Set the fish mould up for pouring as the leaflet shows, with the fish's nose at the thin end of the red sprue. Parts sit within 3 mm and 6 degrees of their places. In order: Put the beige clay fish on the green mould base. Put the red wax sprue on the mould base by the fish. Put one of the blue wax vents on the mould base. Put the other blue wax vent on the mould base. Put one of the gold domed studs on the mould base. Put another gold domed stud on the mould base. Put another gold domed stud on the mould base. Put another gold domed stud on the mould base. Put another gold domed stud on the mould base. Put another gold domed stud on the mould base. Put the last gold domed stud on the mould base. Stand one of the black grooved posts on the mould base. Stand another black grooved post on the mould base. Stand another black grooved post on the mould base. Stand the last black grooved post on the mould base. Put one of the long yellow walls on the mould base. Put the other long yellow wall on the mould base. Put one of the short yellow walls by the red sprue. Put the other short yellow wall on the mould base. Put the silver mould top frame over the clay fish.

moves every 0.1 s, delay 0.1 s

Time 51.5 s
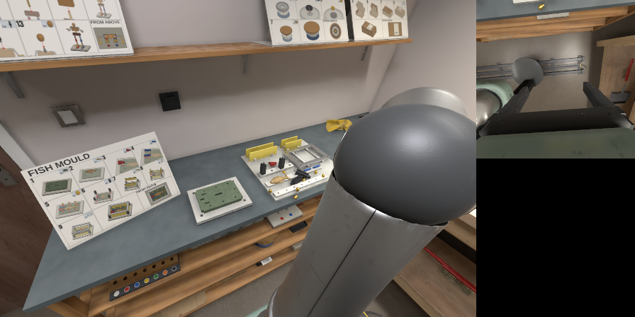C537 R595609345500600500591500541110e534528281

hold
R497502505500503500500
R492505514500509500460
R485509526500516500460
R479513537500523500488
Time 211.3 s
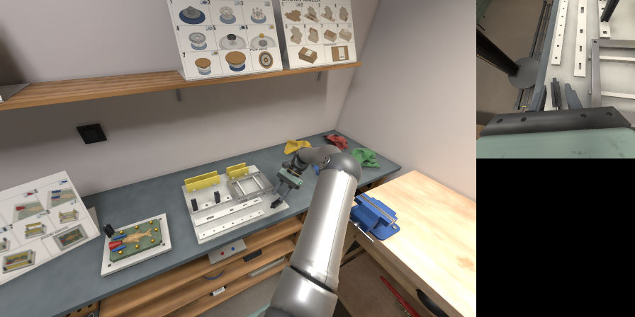C537 R546673399449576460440501580036e567584344

R500500500
hold
R500502500
R499507500
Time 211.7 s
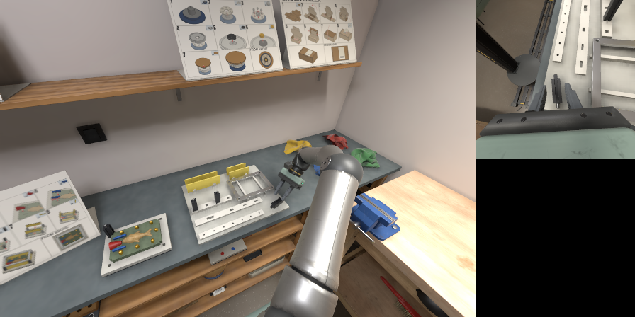C537 R547673399449577461439500579036e567584344

R499514501
R500520501
R500522500
R500518500
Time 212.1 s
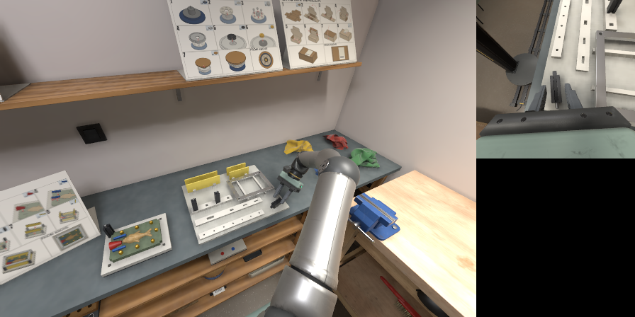C537 R547681400449577461439500579036e568589346

R500511500
R500505500
hold
hold
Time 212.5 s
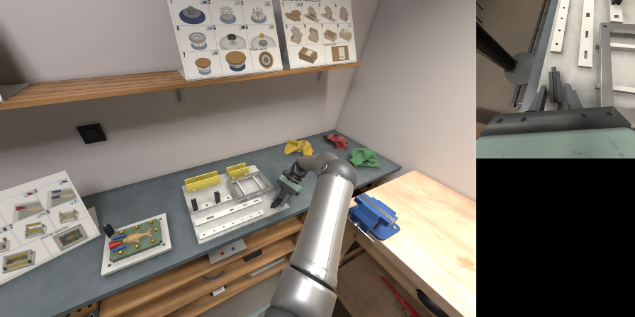C537 R547684400449577461439500579036e568591346

R500500500500500500464
hold
hold
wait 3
R495494498501500499500
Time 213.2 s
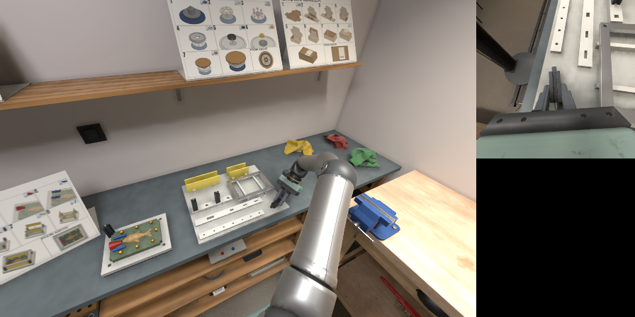C537 R547684400449577461439500579021e568591346

R489489495502500497500
R479484491505501494500
R468483487507502491500
R458484483509502487500
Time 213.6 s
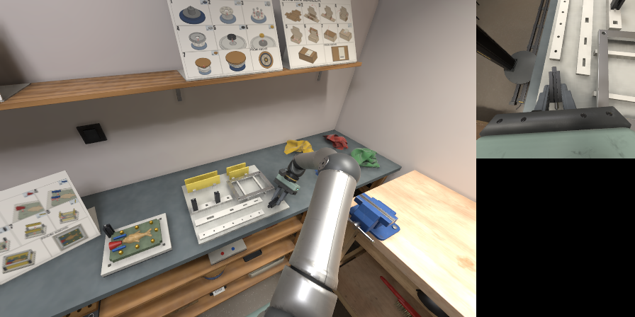C537 R540679397454582466440500580021e563576341

R451487480511502485500
R448490478511503484500
R448492477511503484500
R448493478511503484500
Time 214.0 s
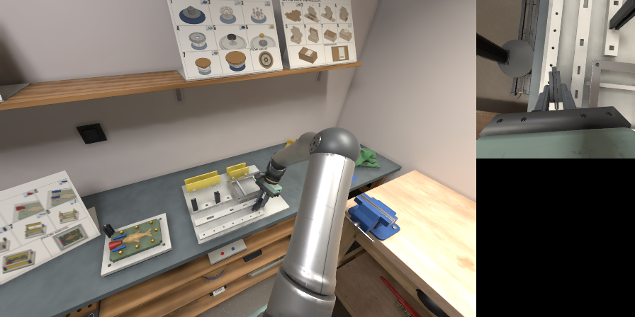C537 R521674389471594480443500582021e550559335

R448492478511503483500
R449492478510502483500
R450492479510502484500
R450492479510503484500
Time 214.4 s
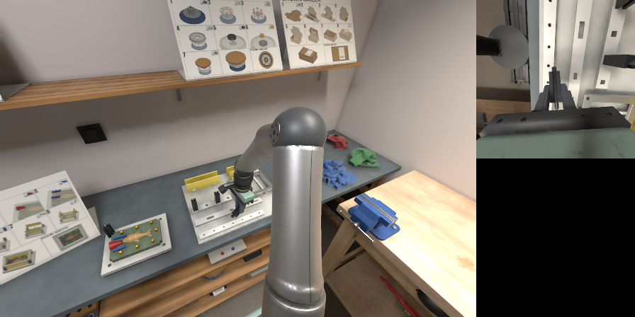C537 R498671379496600497446500584021e524545325

R450492478510503483500
R449493478510503483500
R448493478510503483500
R447494477509503482500
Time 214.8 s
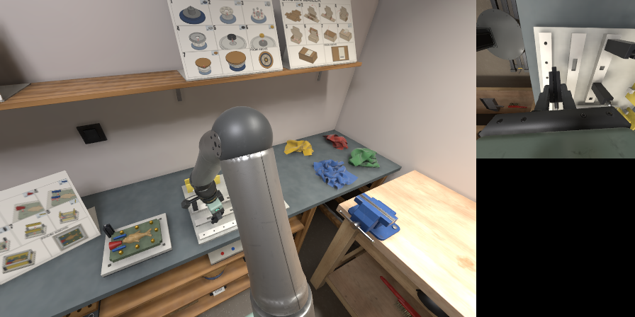C537 R473667368524596513451500587021e492543312

R446494476509504482500
R446494476510504482500
R447494476509503482500
R450496477508502483500
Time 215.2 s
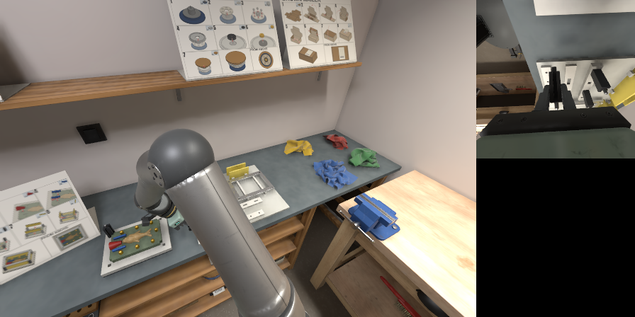C537 R452665359547585523455500589021e475549308

R452498478508502484500
R461503482507502487500
R472509487505502490500
R485512493502501494500
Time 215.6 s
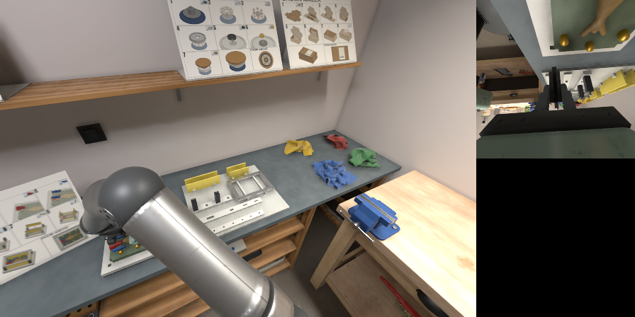C537 R432664350566568531458500591021e455564303

R493512497
R498508500500500500500
R500503500
R500501500500500500500
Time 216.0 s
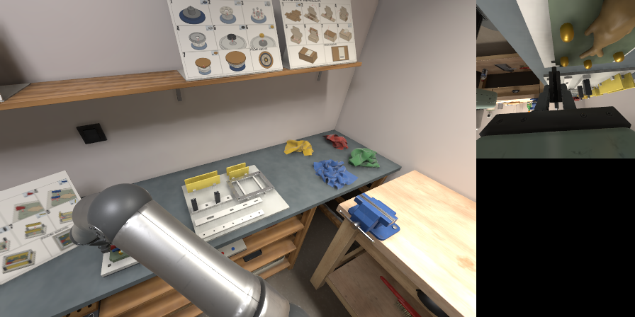C537 R427668348570564532459500591021e449572302

hold
hold
R500502500
R500504499500500499500
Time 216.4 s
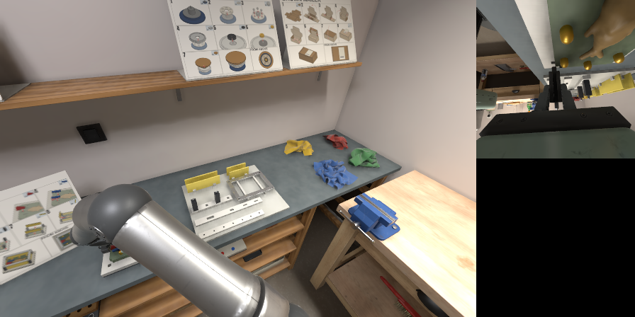C537 R427669348570564532459500591021e448572302

R499507499
R499508500501500499500
R500508500
R500509500
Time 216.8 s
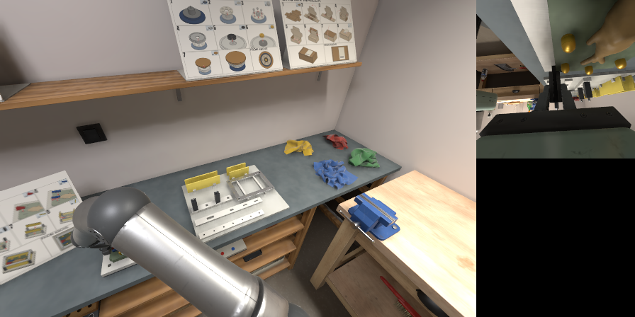C537 R427671347571562532459500591021e447575302

R501510500
R501506500
R501503500500500500500
hold
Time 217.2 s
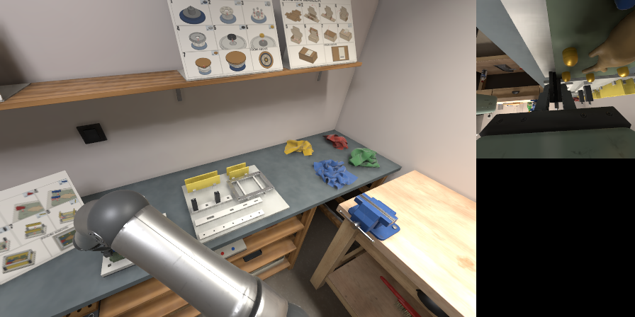C537 R427675347571563532459500591021e446576303

hold
R501501500500500500510
R500500500500500500509
hold
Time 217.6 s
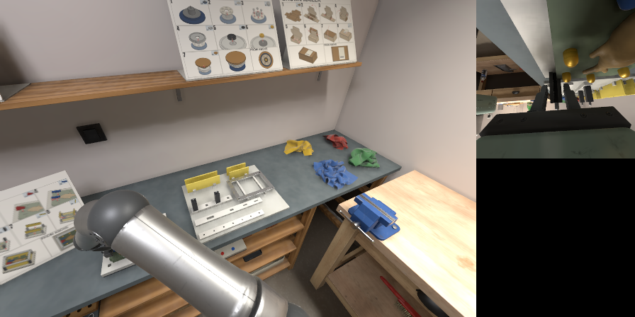C537 R427675347571563532459500591031e446576302

hold
hold
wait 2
R500494500
R500486501
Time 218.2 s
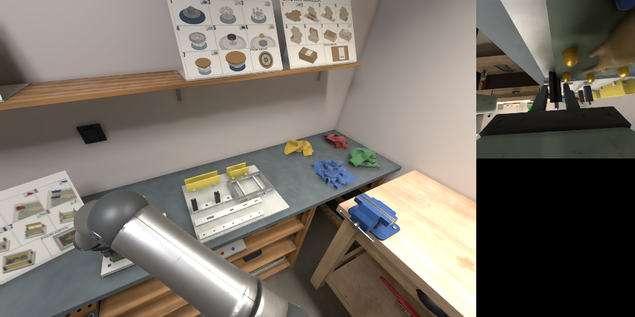C537 R427674347571563532459500591030e446575302

R501477502
R503472504499500502506
R507472512497500507500
R512476522494500512500
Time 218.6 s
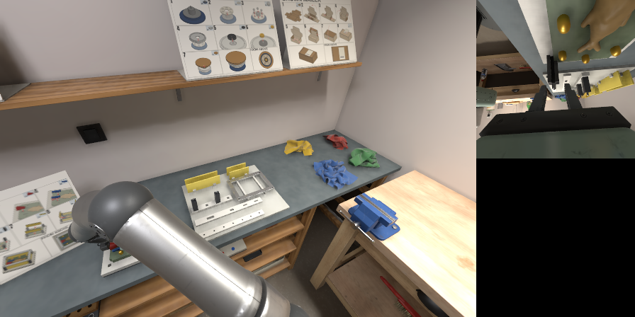C537 R428662350568567531459500591036e453566303

R519485535491500518500
R524493544489500524500
R526498548488500527500
R527500550488500528500
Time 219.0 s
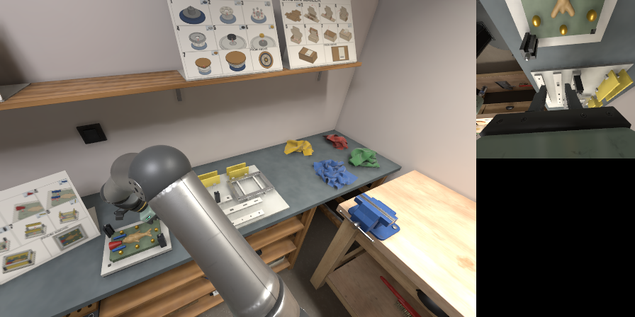C537 R438658368541589518459500591036e473554313

R525502548488500527500
R523503544489500525500
R517503535492500520500
R512502524494500514500
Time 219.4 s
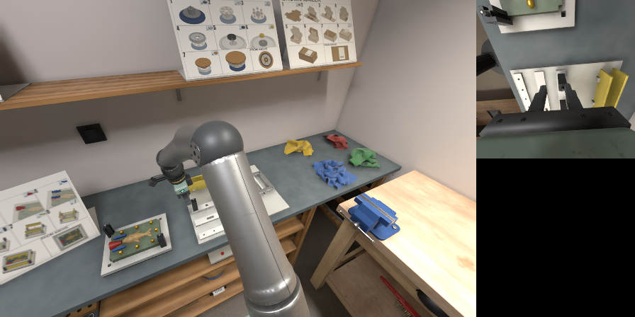C537 R448659387506600503459500591036e493552326

R505501511497500507500
hold
hold
hold
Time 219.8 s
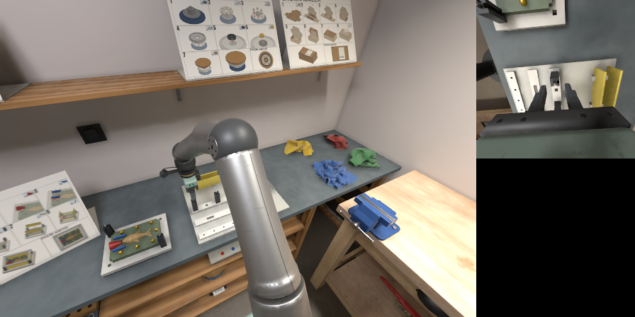C537 R449659390500600500459499591036e497553329

R501509499
R501519499499500500500
R500526499
R500528500
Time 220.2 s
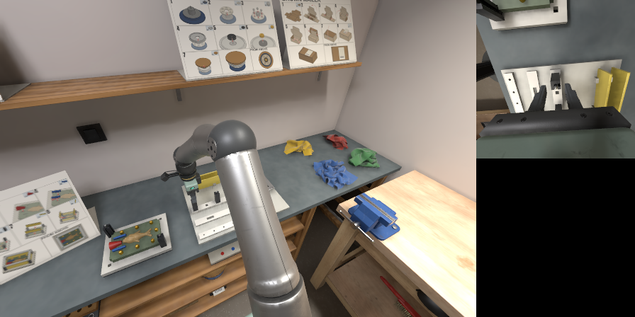C537 R450665390500600500459500591036e496555331

R500523499
R500514500
R500506500
hold
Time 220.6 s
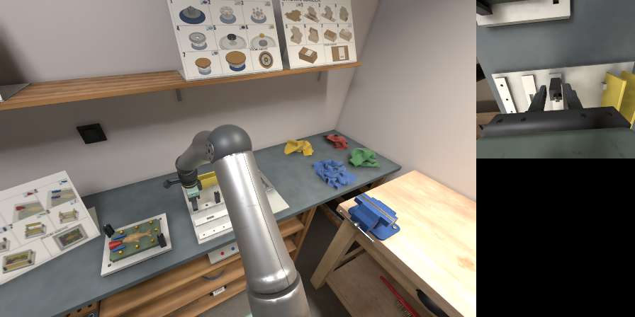C537 R450674389500600500459500591036e494559334

hold
R501500500500500500464
hold
R500500500
hold
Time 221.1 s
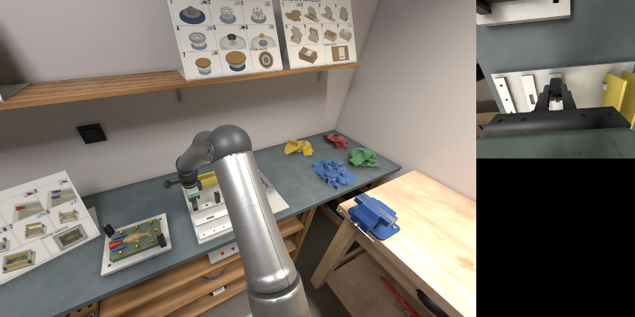C537 R450674389500600500459500591022e495559334

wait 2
R500496500
R500491500
R499484499
R497479497
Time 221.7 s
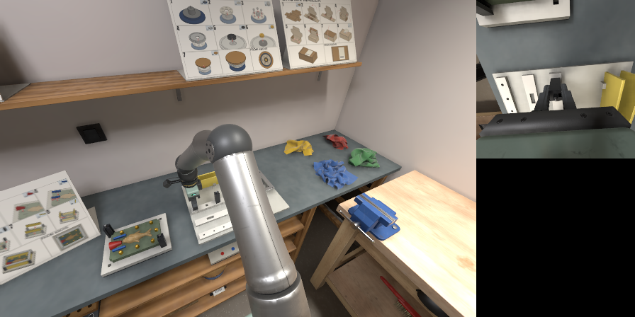C537 R450671389500600500459500591022e495557333

R490478491
R482480483
R471486473
R462490465
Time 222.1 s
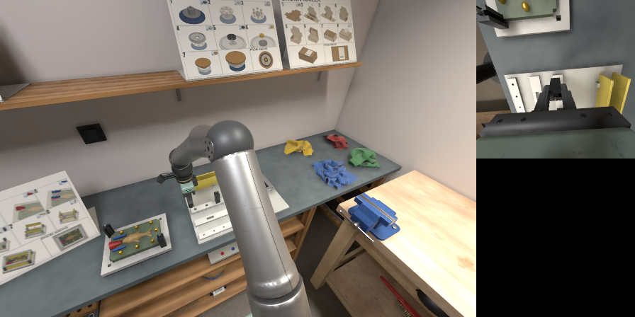C537 R444662384500600500459500591022e493552327

R457492460
R454493458
R453495457
R453497456
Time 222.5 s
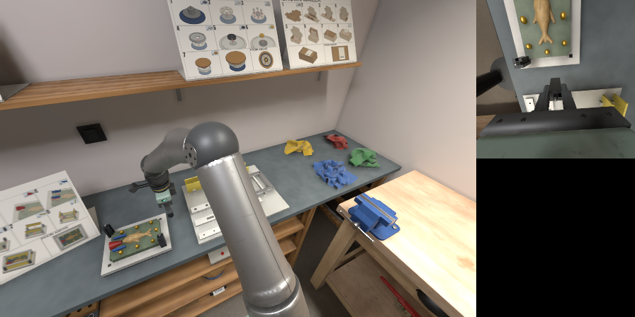C537 R424658366500600500459500591022e484551319

R453498455
R452498456
R452499457
R454500457
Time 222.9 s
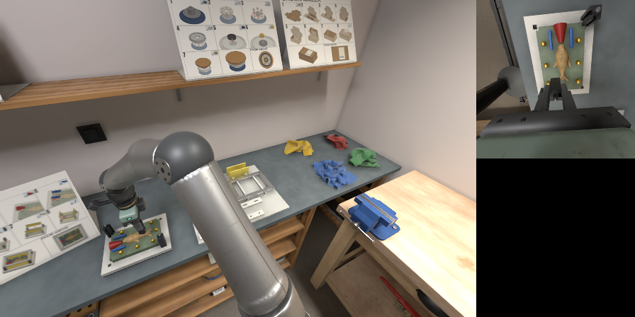C537 R406658349500600500459500591022e475553314

R459505461
R464510467
R474517476
R484521485
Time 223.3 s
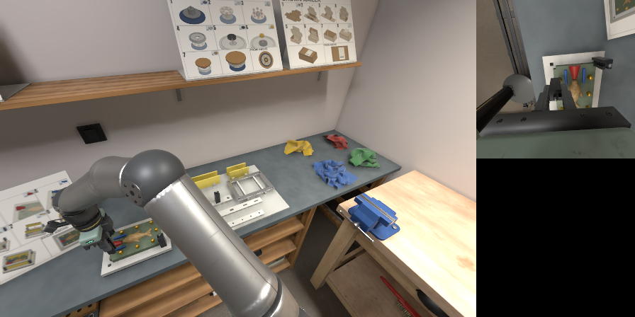C537 R386661330500600500459501591022e461560307

R493518494
R498513498
R500508499
hold
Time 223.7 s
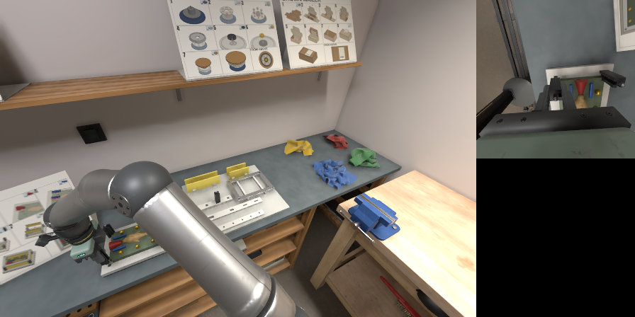C537 R383668327500600500459500591022e458563307

hold
hold
hold
R500502501500501500500
R500505501
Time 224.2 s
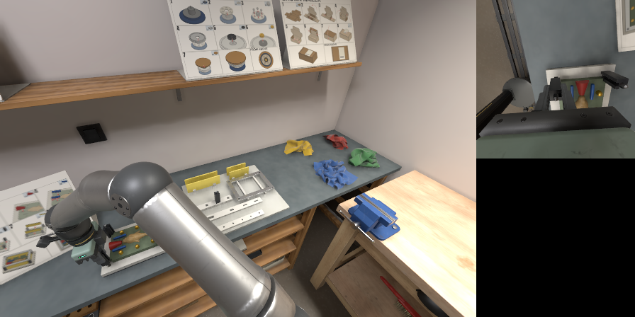C537 R383669327500600500459500591022e458564308

R500507500
R500508500
R500509500
R500509500
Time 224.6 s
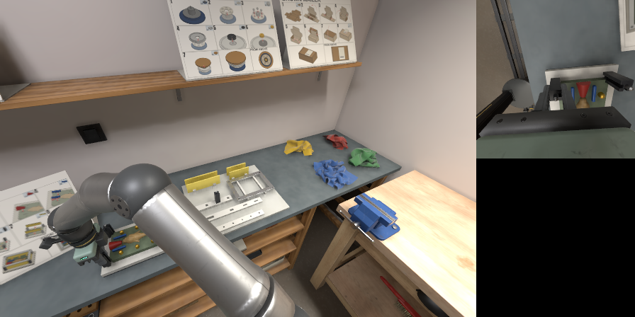C537 R383672327500600500460500592022e457565308

R500507500
R500505500
hold
hold
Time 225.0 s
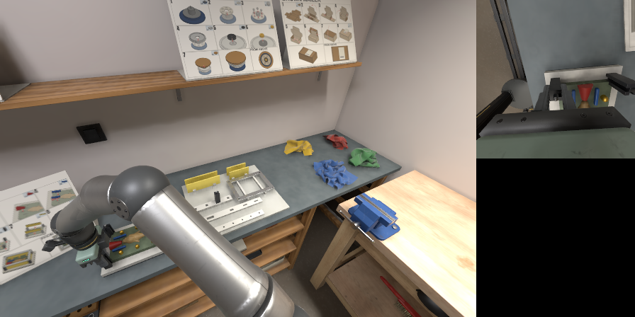C537 R383674327500600500460500591022e456566308

R500500500500500500510
R500500501500500500509
hold
hold
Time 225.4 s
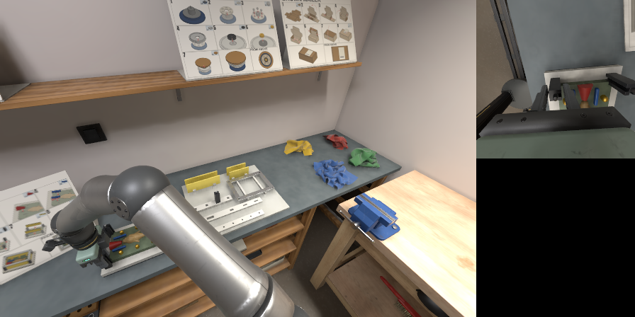C537 R383674328500600500460500591031e456566308

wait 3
R500493500
R501485500
R506477504
R512473509500500500506
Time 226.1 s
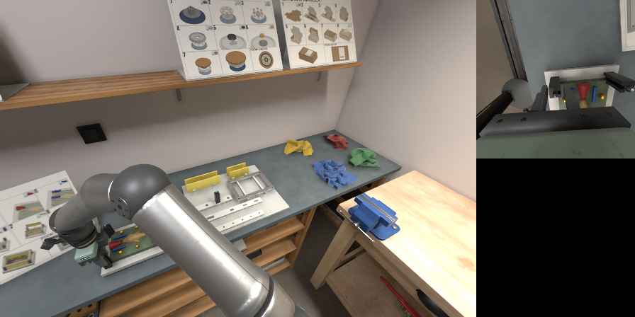C537 R383671328500600500460500592031e457565308

R523476519
R534481527
R543487534
R548492538
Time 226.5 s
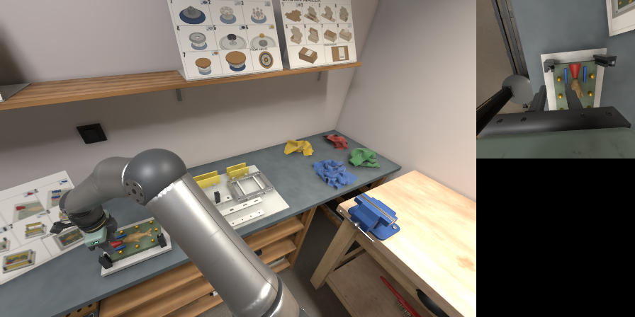C537 R395660337499600500460500591037e470554311

R550494540
R550495540
R549496540
R549497540
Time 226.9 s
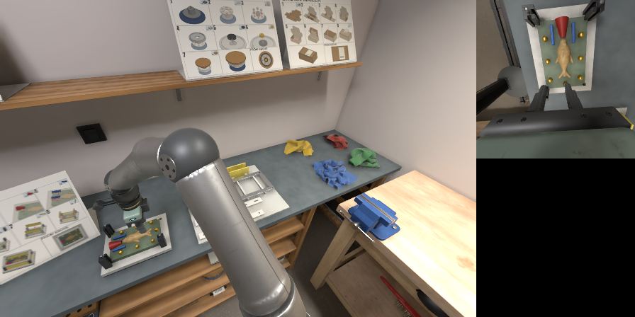C537 R415658353499600500460500591037e481550315

R550498539
R550499540
R550500540
R550502539
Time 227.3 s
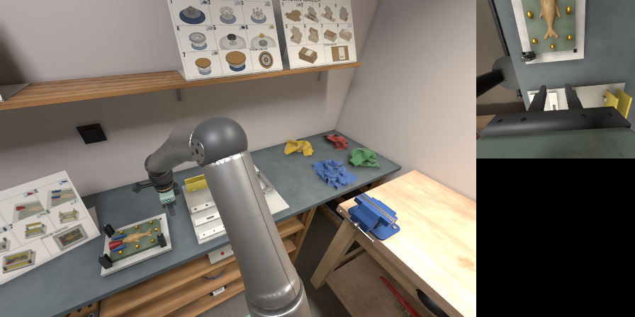C537 R437657371499600500460500592037e493548320

R549503539
R549504539
R547504538
R543504534
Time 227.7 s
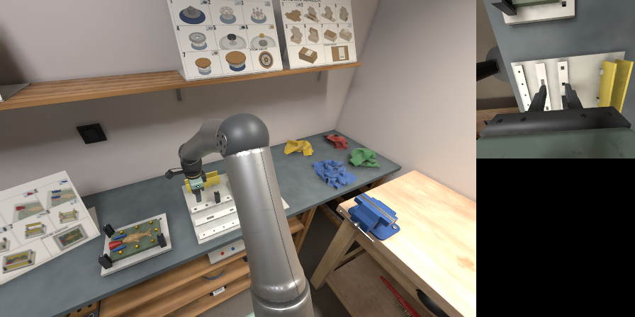C537 R459658388500600499460500591037e503549327

R533503527
R522502518
R511501509
hold
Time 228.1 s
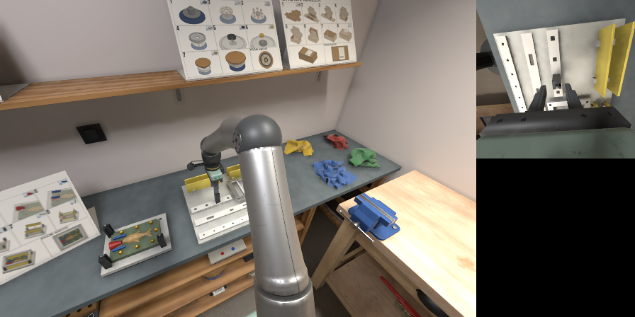C537 R474659400499600499460500591037e510552333

hold
hold
R499509500501500500500
R499518500
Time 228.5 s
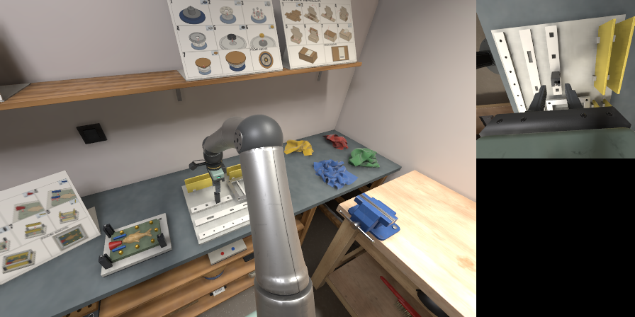C537 R475661401500600500460500591037e510553333

R500526500
R500529500500499500500
R500523500
R500514500
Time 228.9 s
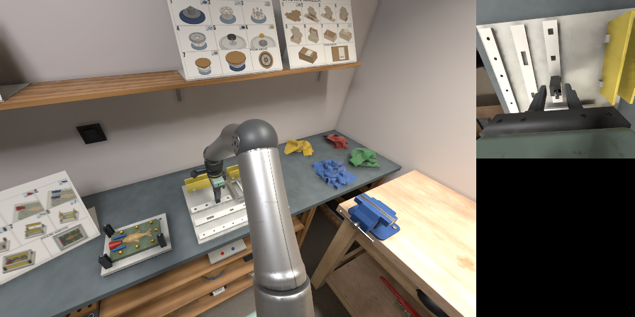C537 R475672401500600500459500591037e508558337

R500506499
hold
hold
R500499500500500500464
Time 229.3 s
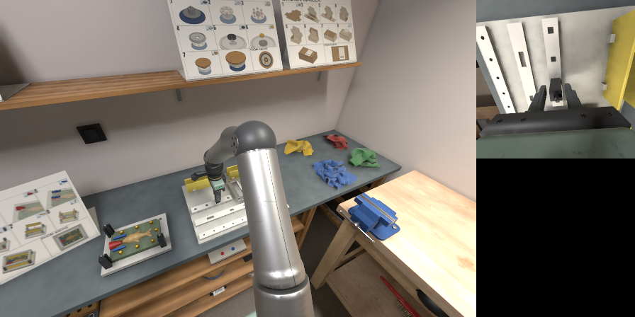C537 R475674401500600500459499591037e508558338

hold
hold
hold
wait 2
R500496501
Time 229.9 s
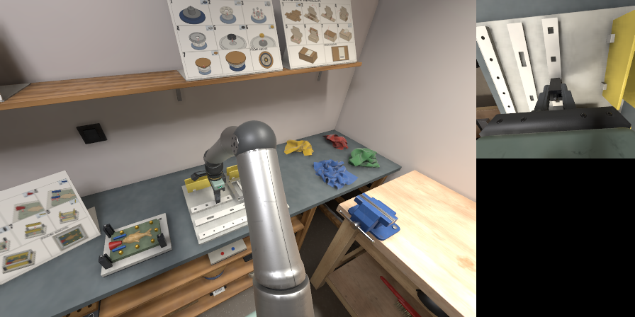C537 R475673401500600500459500591022e508558338

R500491500
R499484500500502500500
R497479499500504500500
R492478497500511500500
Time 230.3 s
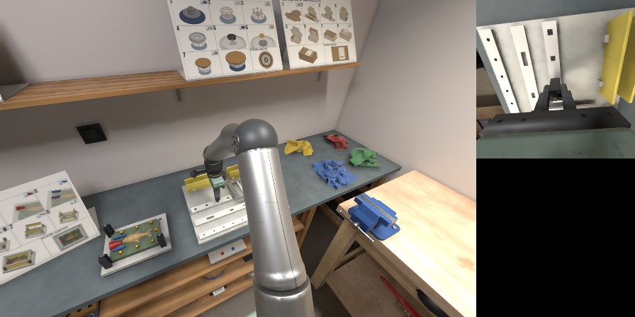C537 R474667401500600501462499592022e508555335

R487482494500519500500
R481488492500528499500
R476493490500536500500
R473496489500539500500
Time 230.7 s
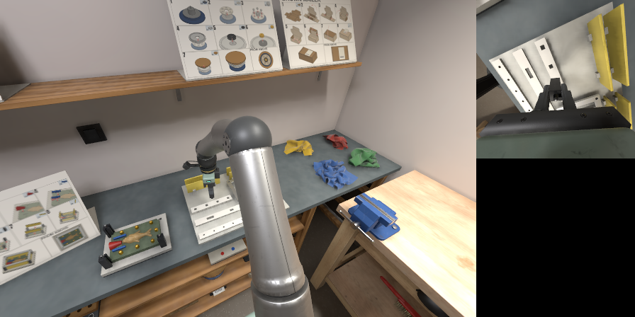C537 R466661397500600501502499600022e502552330

R473497489500539500500
R472497490500540500500
R472497490500540500500
R473498489500540500500
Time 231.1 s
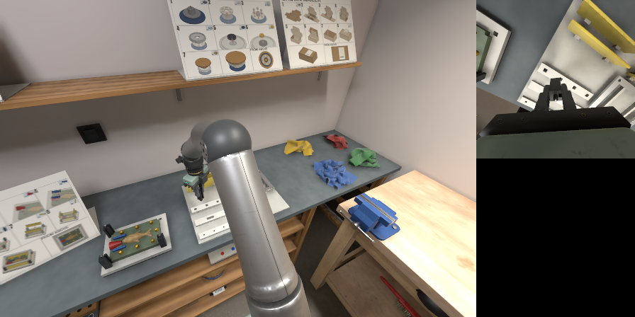C537 R454660393501600501560499580022e491553326

R473499488500540500500
R473499489500540500500
R473500490500540500500
R473501489500540500500
